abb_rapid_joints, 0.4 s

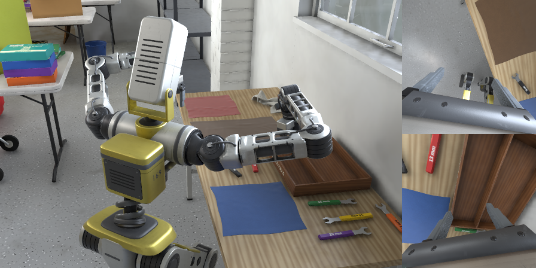R joints 127 70 -116 109 -85 95 -30, 411 -371 140, 9 -14 -99, 90 -41 14, 78. L joints 118 42 -99 97 112 -97 54, 439 187 197, 0 0 -100, 0 -100 0, 110. Torso joints 220. Base. Camera -884 -681 866, 78 42 -47, 48 -88 0
T_ROB_R: MoveAbsJ [127.2,70.0,-116.4,108.7,-85.4,95.1,-29.8], vmax, fine, tool0;
T_ROB_R: g_MoveTo 78.0;
T_ROB_L: MoveAbsJ [118.1,42.3,-99.2,96.8,111.7,-97.4,54.3], vmax, fine, tool0;
T_ROB_L: g_MoveTo 110.0;
Set_torso [219.9];
Set_base [0.0,0.0,0.0];

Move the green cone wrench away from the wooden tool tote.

T_ROB_R: MoveAbsJ [127.6,74.5,-116.3,110.9,-88.3,96.4,-17.4], vmax, fine, tool0;
T_ROB_R: g_MoveTo 72.6;
